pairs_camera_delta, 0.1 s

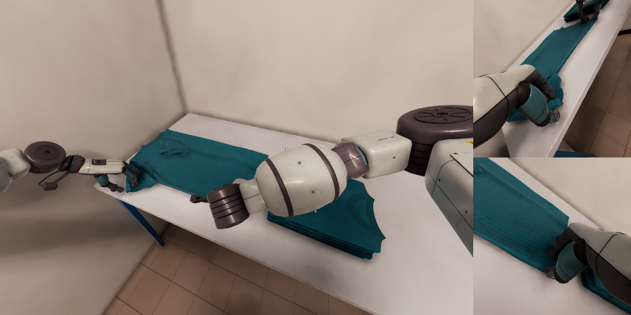R 11 178 602, 3 69 72, 38 -68 63, 26, tips 21 35 153, 30 81 154, 6 81 154. L -465 118 665, 7 70 71, -83 44 -35, 32, tips 21 -32 153, 30 -84 155, 5 -84 155. Base. Head 9 43. Camera 562, 0 -73 -68

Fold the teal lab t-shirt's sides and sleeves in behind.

R: position x=+0 y=+1 z=+2 rotation rx=+0.2 ry=+0.2 rz=-0.2 grip=+1 thumb thumb_x=+0 thumb_y=+1 thumb_z=+0 index index_x=+0 index_y=+0 index_z=+0 middle middle_x=+0 middle_y=+0 middle_z=+0 | L: position x=+0 y=+3 z=+3 rotation rx=+0.1 ry=+0.2 rz=-0.2 grip=+1 thumb thumb_x=+0 thumb_y=+0 thumb_z=+0 index index_x=+0 index_y=+0 index_z=+0 middle middle_x=+0 middle_y=+0 middle_z=+0 | base forward=+0 left=+0 turn_left=+0.0 | head pan=-0.1 tilt=+0.1
